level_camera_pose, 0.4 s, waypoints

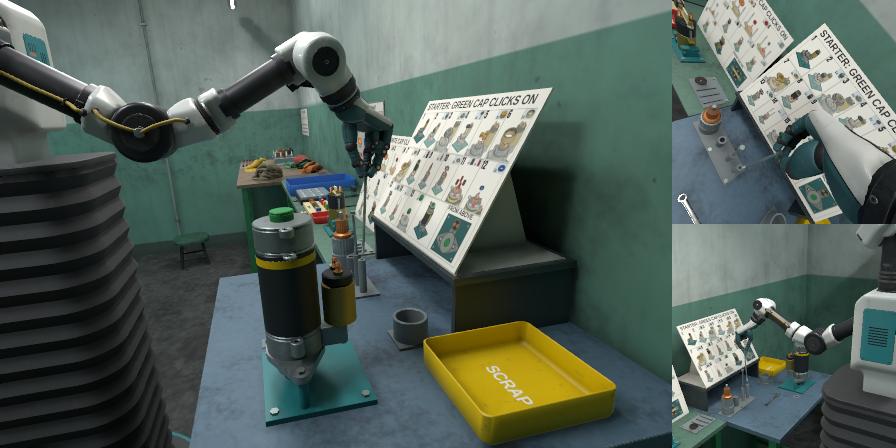R 48 105 789, 0 100 0, 75 0 66, 0, tips 14 38 124, 24 53 125, 6 53 125, -11 43 56, -22 41 51. Base. Camera 361, -2 25 97, 100 7 0
R512526447500600500575500566000t500500500i500500500m500500500r500500500l500500500 B500500500

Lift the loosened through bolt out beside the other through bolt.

R509528448506600500575496566000t500507498i498495498m500497498l501499500
